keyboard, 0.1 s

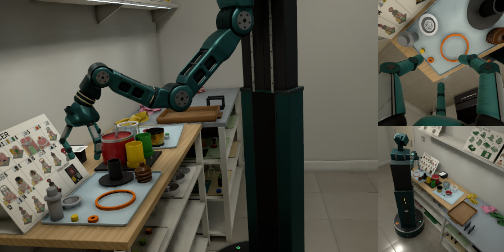R -343 346 1070, 0 100 0, 97 0 23, 82, tips 0 -49 152, 43 25 153, -42 24 152. Base. Camera 1320, -2 26 96, 100 9 0

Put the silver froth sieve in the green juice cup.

> f9
